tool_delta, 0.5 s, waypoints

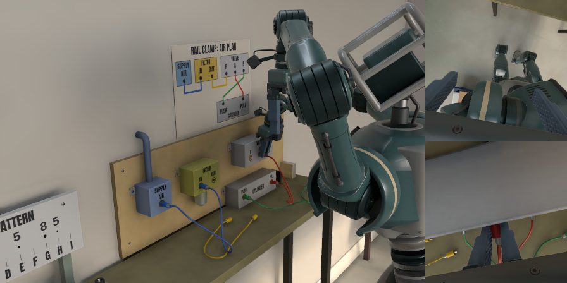R 178 490 1590, -24 95 21, 65 -1 76, 14. L 162 221 939, 0 100 0, 64 0 77, 110. Base. Camera 677, -1 27 96, 100 3 0

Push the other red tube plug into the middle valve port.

R500500500500501500487 L503500501500500500500 B500500500
